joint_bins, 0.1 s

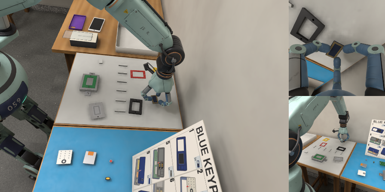R joints -18 48 73 -3 50 -7, 568 188 41, 1 0 -100, 89 45 1, 30, tips 0 -24 133, 19 12 132, -19 12 132. Torso joints 263. Base. Camera 563 -304 638, -6 63 -77, 95 27 15

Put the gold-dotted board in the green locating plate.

126 117 147 128 120 133 28 128 128 128 128 128 128 128 128 128 128 128 128 128
